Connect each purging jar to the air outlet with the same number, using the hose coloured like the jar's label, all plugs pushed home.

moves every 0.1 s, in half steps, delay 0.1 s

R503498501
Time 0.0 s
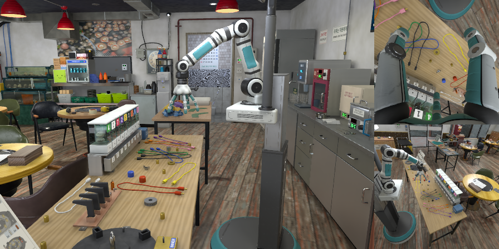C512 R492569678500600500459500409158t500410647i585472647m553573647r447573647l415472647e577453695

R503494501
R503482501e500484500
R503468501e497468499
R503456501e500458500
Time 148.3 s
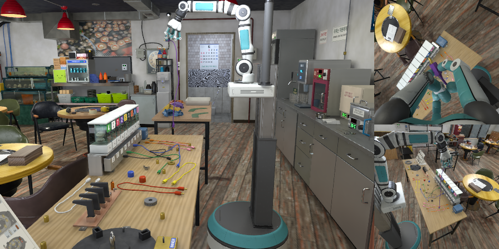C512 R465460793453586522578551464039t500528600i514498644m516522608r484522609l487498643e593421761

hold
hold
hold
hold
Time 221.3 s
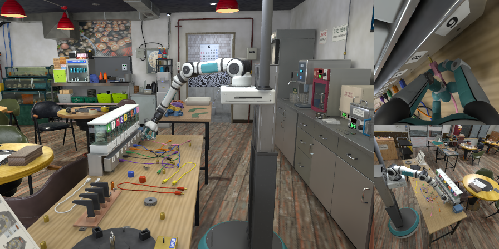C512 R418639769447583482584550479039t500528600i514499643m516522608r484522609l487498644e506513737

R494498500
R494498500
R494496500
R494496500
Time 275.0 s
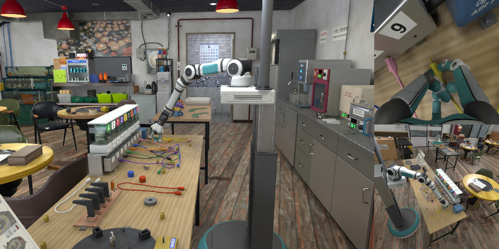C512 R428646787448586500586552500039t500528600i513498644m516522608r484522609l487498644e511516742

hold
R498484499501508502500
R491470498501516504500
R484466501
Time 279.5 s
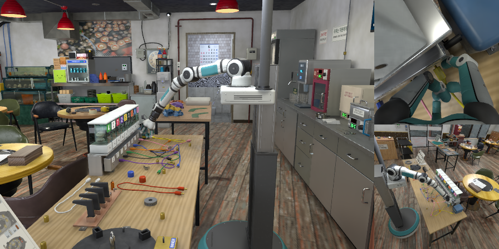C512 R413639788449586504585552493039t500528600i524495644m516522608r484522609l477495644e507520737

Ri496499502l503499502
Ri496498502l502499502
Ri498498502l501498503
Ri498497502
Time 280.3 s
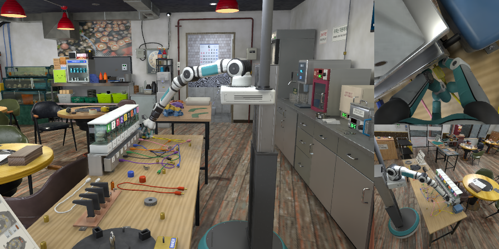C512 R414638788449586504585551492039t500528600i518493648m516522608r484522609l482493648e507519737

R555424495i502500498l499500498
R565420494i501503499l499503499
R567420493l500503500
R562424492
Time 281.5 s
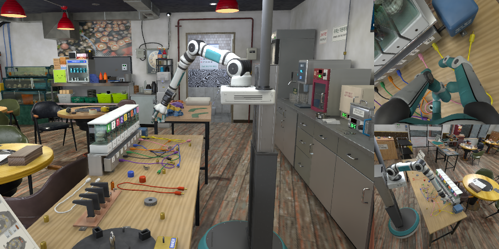C512 R436609787449586504585552493039t500528600i520493646m516522608r484522609l481493647e516477739

B498503500
B493512500
B487524500
B481534499
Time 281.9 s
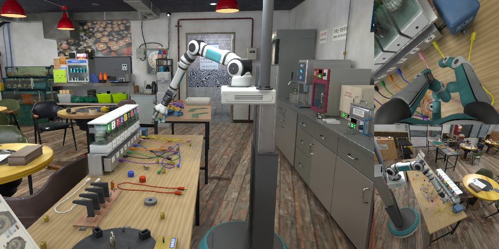C512 R438609782449586504585551492039t500528600i520493646m516522608r484522609l481493647e519476733

B477540499
B476541499
B478538500
B483531500
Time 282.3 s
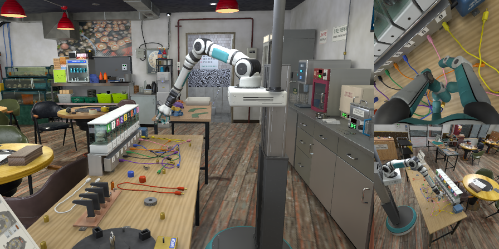C512 R447608762448586504585552493039t500528600i520493646m516522608r484522609l481493647e527477715

B489520499
hold
hold
hold
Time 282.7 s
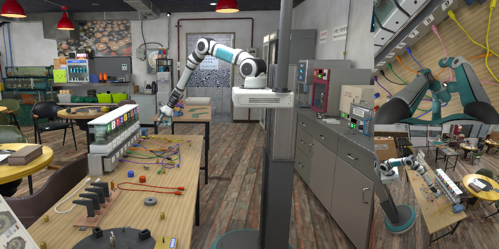C512 R449609758448586504585552492039t500528600i520493646m516522608r484522609l481493647e529477710

hold
hold
hold
hold
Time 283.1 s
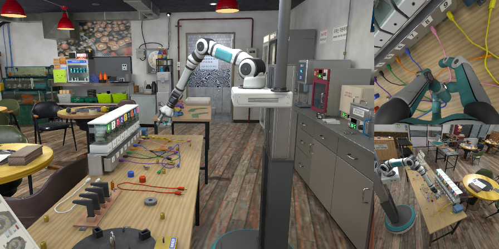C512 R449609758449586504585552492039t500528600i520493646m516522608r484522609l481493647e529477710

hold
hold
R507492467500496500500
R512488434500490500500
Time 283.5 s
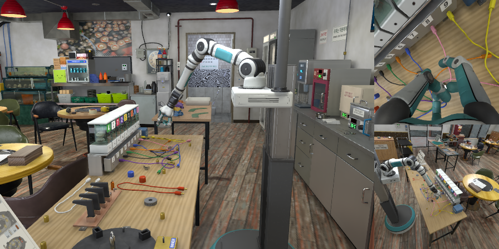C512 R449609757449586504585552492039t500528600i520493646m516522608r484522609l481493647e529477710

R514488419500478500500
R513492417500468500500
R513496417500464500500
R515496416500462500500
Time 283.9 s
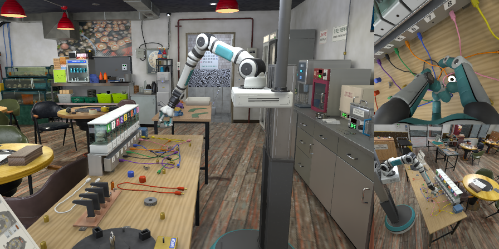C512 R452607740449586495585552508039t500528600i520493646m516522608r484522609l481493647e529470705

R515498414500460500500
R515496416500460500500
R513498417498462501500
R513498415498462501500
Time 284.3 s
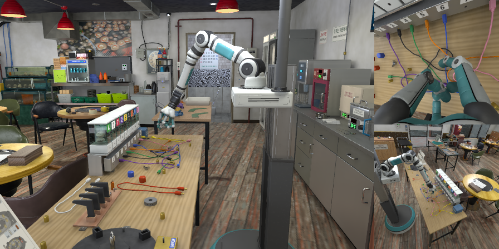C512 R455606721452586480579551533039t500528600i520493646m516522608r484522609l481493647e528466701

R513498415500462500500
R513496417500462500500
R515498416498462499500
R513498417499462498500
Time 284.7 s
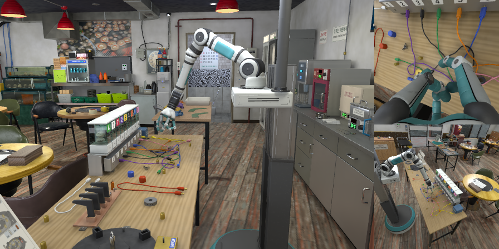C512 R458606700461586466564551557039t500528600i520493646m516522608r484522609l481493647e525464694

R513498415500462500500
R513498415498462501500
R513498417498462501500
R513498417500462500500
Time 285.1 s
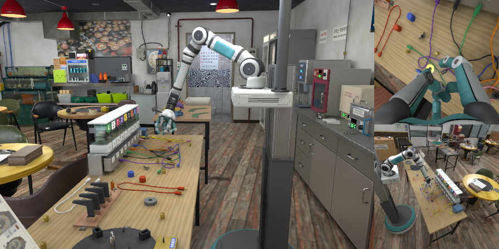C512 R460606683471586457548551571039t500528600i520493646m516522608r484522609l481493647e522463689

R513498417500462500500
R511498418500462500500
R511498418498462501500
R513498415498462501500
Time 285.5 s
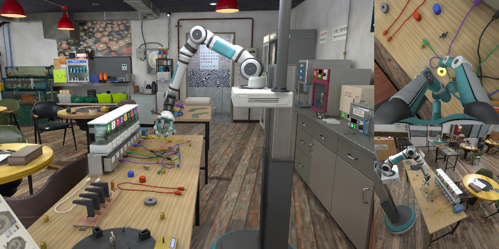C512 R463606664485586451525551582039t500528600i520493646m516522608r484522609l481493647e519463680

R513500417500462500500
R513498417500462500500
R513498415500462500500
R513500415500464500500
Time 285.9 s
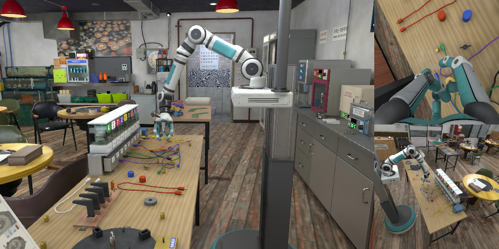C512 R466606646500586449501551586039t500528600i520493646m516522608r484522609l481493647e515463669

R513500417498464501500
R511500418498462501500
R513500417499462498500
R513502417500462500500
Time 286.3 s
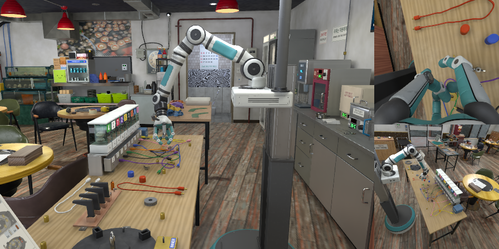C512 R469607627514586451476551583039t500528600i520493646m516522608r484522609l481493647e512465657

R513502417498462501500
R513502417498462501500
R511502418500464500500
R511502418500464500500
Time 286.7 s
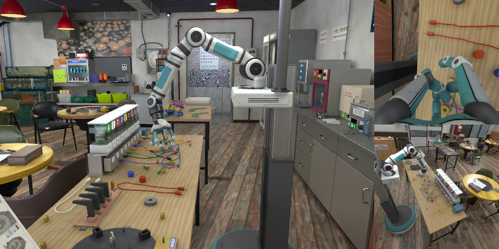C512 R472608606529586458451551571039t500528600i520493646m516522608r484522609l481493647e511470641

R513506417498462501500
R513506417498462501500
R513508417500462500500
R513512417500462500500
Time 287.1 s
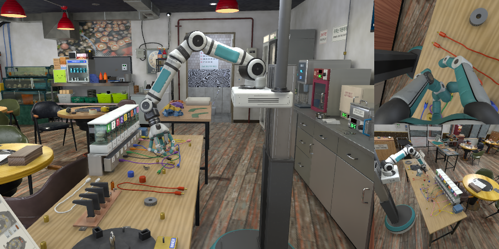C512 R474609589539586467435551556039t500528600i520493646m516522608r484522609l481493647e510475631

R514520419498464501500
R513530423498464501500
R513542430500462500500
R511554438500464500500
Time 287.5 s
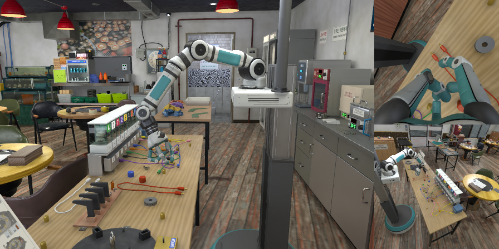C512 R477617570548586482420551532039t500528600i520493646m516522608r484522609l481493647e511490614

R509570452498474501500
R508582464498486501500
R506580479
R504568491
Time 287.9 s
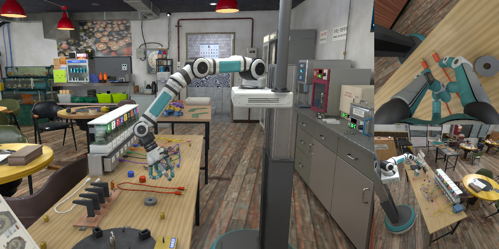C512 R479634561550586488417552521039t500528600i520493646m516522608r484522609l481493647e512512608

R502538499
R502512501
hold
hold
hold
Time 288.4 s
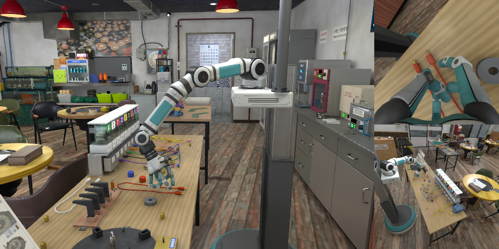C512 R479639561550586488417552521039t500528600i520493646m516522608r484522609l481493647e513518608

hold
R501496504
R502496506
hold
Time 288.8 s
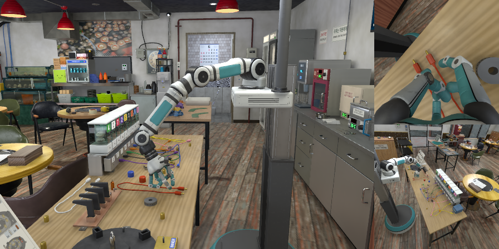C512 R478639561550586487417551521039t500528600i520493646m516522608r484522609l481493647e513517608

R503498503
hold
hold
R530512504
R553526503500504500500
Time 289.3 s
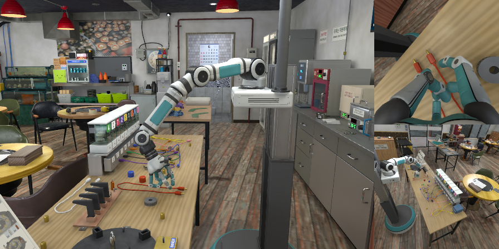C512 R479640562550586487417551521039t500528600i520493646m516522608r484522609l481493647e513517608

R540530503
R513528502
R502522501t500500498
R502512501t500500499
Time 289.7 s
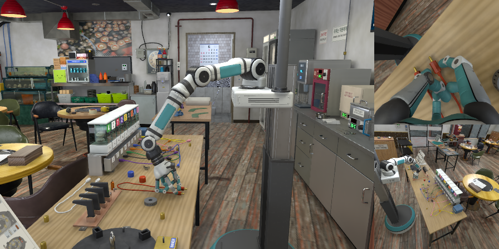C512 R485647562550586487417552522039t500528599i520493646m516522608r484522609l481493647e514518607

R502504501t500500499
Rt500500499
Rt500500499
Rt500500501
Ri497501500l503501500
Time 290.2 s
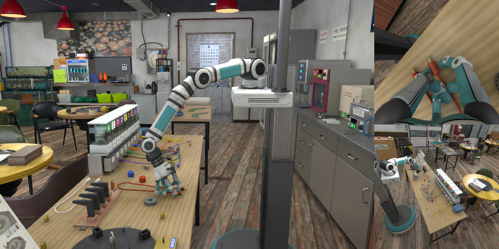C512 R485648562550586487417552522039t500528598i520493646m516522608r484522609l481493647e514519607

Rt500500502i494502497l506502497
Ri494502497
Ri494502497l506502497
Rt500500499i494502497l506502497
Ri494502497l506503497
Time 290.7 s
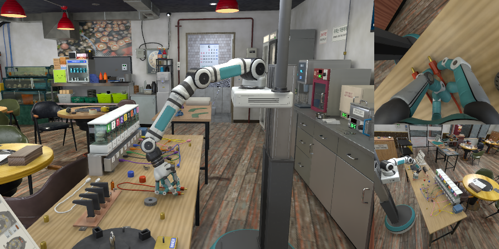C512 R485648562550586487417552522039t500528600i515495644m516522608r484522609l486495645e514519607

Rl505502497
Rt500500499
hold
Rt500500501
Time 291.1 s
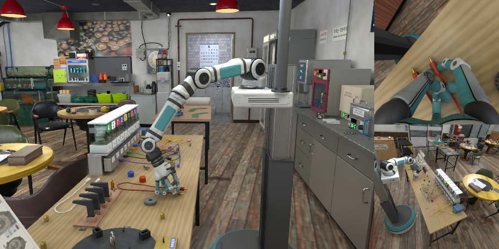C512 R485648562550586487417552522039t500528598i514496644m516522608r484522609l487496644e514519607

hold
hold
R503504503t500500501
R503508503
R503508503
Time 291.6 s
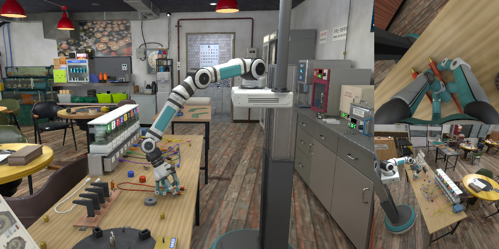C512 R485648562550586487417552522039t500528600i514496643m516522608r484522609l486496644e514520607

hold
Ri496503498l506502497
Ri496503498
Ri491503499l509503499
Ri485505492l515505491
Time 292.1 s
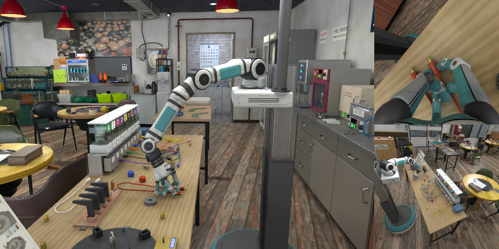C512 R485649562550586487417552522039t500528600i514496643m516522608r484522609l486495644e514521607

R504504501
Ri485505490l515505489
Ri486504491
hold
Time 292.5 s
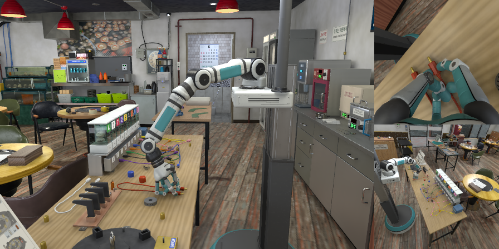C512 R485649562550586487417552522039t500528600i512497644m516522608r484522609l486496644e514521607

Rl516504491
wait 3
R503492503
R503480503
R502482501
hold
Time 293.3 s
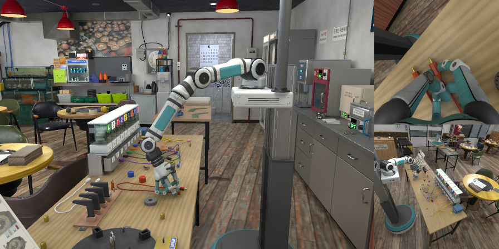C512 R485646562550586487417552523039t500528600i513499644m516522608r484522609l486498644e513517607

hold
hold
R497460503
R491422505
